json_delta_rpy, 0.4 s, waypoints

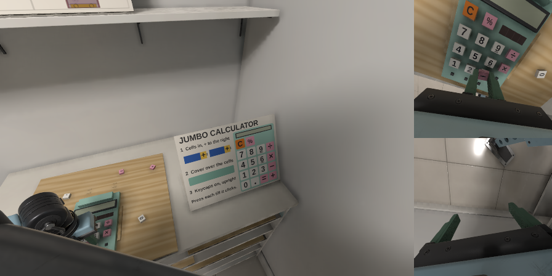R 40 -337 445, 1 0 -100, 62 79 0, 110. L 204 413 858, 1 0 -100, 65 -76 1, 21. Base. Head 12 41. Camera 112 18 1439, 74 16 -66, 21 -98 0

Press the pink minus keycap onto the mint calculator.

{"right": {"position": {"x": 0.1, "y": -0.1, "z": 0.0}}, "left": {"position": {"x": 14.4, "y": -39.3, "z": -4.9}, "rotation": {"roll": -0.3, "pitch": 0.0, "yaw": -11.0}, "grip": 0.00}, "base": {"forward": 0.0, "left": 0.1, "turn_left": 0.0}}
